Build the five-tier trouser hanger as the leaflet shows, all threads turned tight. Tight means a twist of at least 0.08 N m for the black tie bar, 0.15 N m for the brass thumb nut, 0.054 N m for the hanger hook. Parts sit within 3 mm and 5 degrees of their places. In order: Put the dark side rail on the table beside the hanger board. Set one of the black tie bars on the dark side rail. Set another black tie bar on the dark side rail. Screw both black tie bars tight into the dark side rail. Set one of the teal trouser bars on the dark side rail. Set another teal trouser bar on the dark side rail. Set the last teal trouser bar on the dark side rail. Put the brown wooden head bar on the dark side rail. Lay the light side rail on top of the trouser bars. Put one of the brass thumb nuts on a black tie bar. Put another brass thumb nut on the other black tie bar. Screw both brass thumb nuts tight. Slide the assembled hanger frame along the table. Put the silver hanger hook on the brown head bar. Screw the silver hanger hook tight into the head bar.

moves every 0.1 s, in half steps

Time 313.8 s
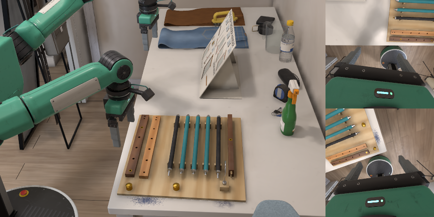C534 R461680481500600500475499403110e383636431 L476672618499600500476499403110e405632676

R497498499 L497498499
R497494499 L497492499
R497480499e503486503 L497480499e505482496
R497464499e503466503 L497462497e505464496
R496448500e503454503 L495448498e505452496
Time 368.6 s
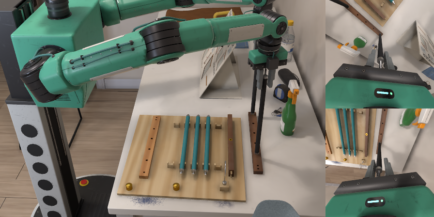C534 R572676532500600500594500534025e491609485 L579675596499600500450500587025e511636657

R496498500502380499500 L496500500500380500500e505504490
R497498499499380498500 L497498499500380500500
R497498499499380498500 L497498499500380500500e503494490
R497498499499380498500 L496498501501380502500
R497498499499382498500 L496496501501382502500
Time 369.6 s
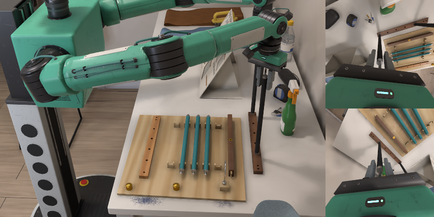C534 R572676532500600500420500560025e493617480 L579676596499600500456500410025e511636657

R497498499499380498500 L496498500500380500500e500502496
R498498501499380498500 L496498501500380500500
R498498501500380500500 L498498501500380500500
R497500499500382500500e505514507 L497498499498382501500e502500493
R497498499499380498500 L497498499498382501500
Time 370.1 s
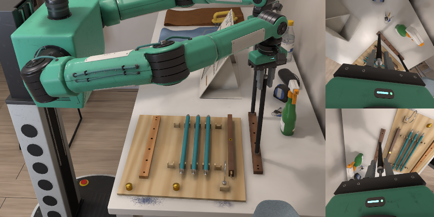C534 R572676532500600501410500457025e493621480 L579676596499600499559500419025e511636657

R496496500499380498500 L498496501500382500500
R496498500500380500500 L496498500500380500500e500498496
R497500499500382500500 L497498499500380500500
R497500499499388498500 L497498499500388500500
R497498499499424498500 L497498499500424500500
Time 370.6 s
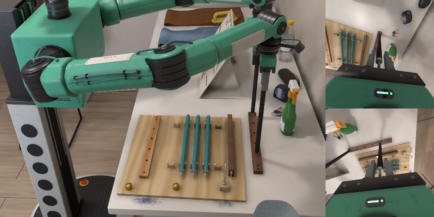C534 R572676532500600500491500400025e494624479 L579676596500600500600500509025e511635658

R497498499500474500484 L497498499500474500484
R497498499500538500500 L498498501500538500500
R498498501500590500500 L496498501500590500500e502498493
R498498501501616502500e501490513 L496498500499616498500
R496498501501620502500 L497496499499620498500
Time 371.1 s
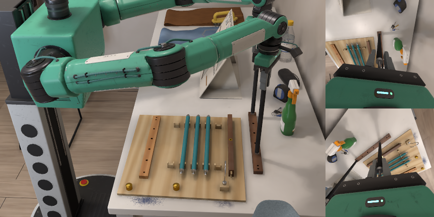C534 R572676531500600500438500421015e494623479 L579676596500600499588500453020e510635658

R496498501500622500494 L498498501500620500500
R496498500500622500500 L497498499500620500500
R497498499500620500500 L497498499500620500500e504500488
R497498499500620500500 L497498499499620498494
R497498499500620500500 L497498499499620498500
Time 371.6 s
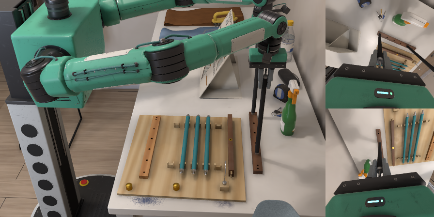C534 R572676532500600500402500519015e493620480 L579676596499600500500500400015e511636657

R498498501500620500500e501488513 L497498497499622498500e502502493
R498498501500620500500 L497498497499622498500
R498498501500622500500 L497498497499622498500
R496498501501620502500 L497498499500620500500e500504494
R496498501501620502500 L497498497500620500500
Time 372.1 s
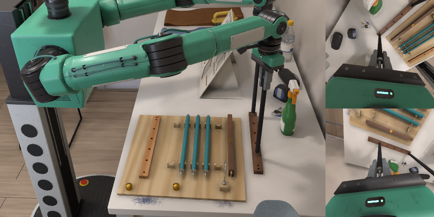C534 R572676532500600500472500596015e493616481 L579676596499600500411499455015e511636657

R496498500501620502500 L497498497500620500500e500502494
R496498500501620502500 L497498497499620498500
R496498501501620502500e500488517 L497498497499620498500e499500492
R496498501501620502500 L497498499500622500500
R497498499501620502500 L497498499500620500500
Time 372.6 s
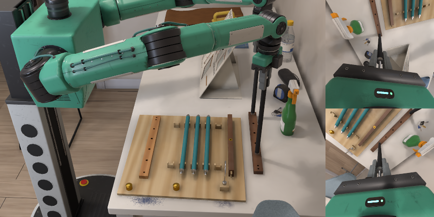C534 R572676532500600500571500570015e492612483 L579676596499600501418499558015e511636657

R497498499500620500500 L497498497499620498500e502502495
R497498499500622500500 L497498497499622498500
R497498499500620500500 L497498499499620498500
R497498499501620502500e500488522 L497498499500620500500e499500492
R497498499501612502500 L497498499500612500500
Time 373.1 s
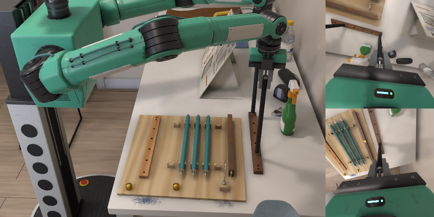C534 R572676532500600501595500469015e490607486 L579676596499600500514500599015e511636657

R496498500500572500500 L497498499499572498500
R496498500500528500500 L497498499499528498500
hold
hold
R497498499500452500510 L498498501500452500510
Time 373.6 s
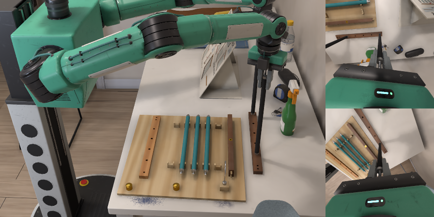C534 R572676532500600500587500452015e490605487 L579676596500600500532500595015e511637657

R497498499500402500500 L498498501500402500500e503498490
R497498499500382500500 L497498499500382500500
R497498499499382498500 L497496499499382498500
R497498499499380498500 L496498500500380500500e500500496
R496498500500380500500 L496498501500380500500
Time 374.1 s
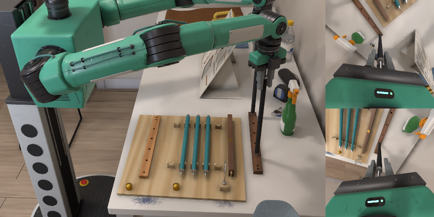C534 R572676532500600500585500553025e491611484 L579676596499600500433499574025e511636657

R497498499500380500500 L497498499500380500500
R497500499502382499500e506520500 L497500499500382500500e503502490
R497498499501380497500 L497498499500380500500
R496496500499380498500 L496496501500380500500
R496498500499380498500 L496498500500380500500e503500490
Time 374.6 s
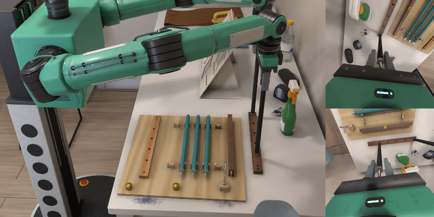C534 R571676532500600500493500600025e492614482 L579676596500600501403500475025e511636657

R497500499500380500500 L497500499500380500500
R499498498500382500500 L497498499500380500500
R497498499499380498500 L497498499498380501500e500500496
R496498501501380497500 L496498500498382501500
R496498501502380499500 L496496501500380500500
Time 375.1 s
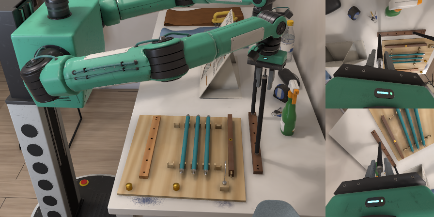C534 R572676532501600500408500540025e493619480 L578676596499600500476500403025e511636657

R497498499500382500500 L497498499500382500500
R497500499499382498500e505512507 L499498498500380500500e503498492
R497498499499380498500 L497498499500380500500
R497496499499380498500 L496496500500380500500
R497498499500382500500 L496498500498382501500e502502495
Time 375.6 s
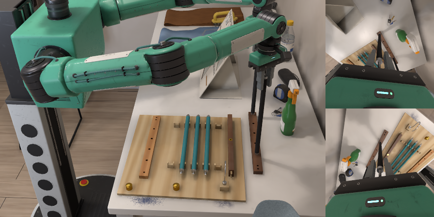C534 R572676532501600500422501438025e493621479 L578676596499600500575501434025e511636657

R497500499500382500500 L498498501500382500500
R497498499500380500500 L498498501500380500500
R497498499499388498500 L497498499500388500500e503500490
R497498499499424498500 L497498499500424500500
R496498500500474500484 L497496499499474498484
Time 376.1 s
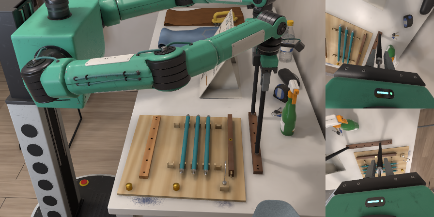C534 R572676532500600501497501400025e494625478 L579676596499600500599501515024e511635657

R496498500500538500500 L496498500499538498500
R498498501500592500500e502492512 L496498501500592500500
R498498501501616502500 L498498501500616500500
R498498501501622502500 L498498501500620500494e503500490
R498498501502620499494 L497498499500620500500
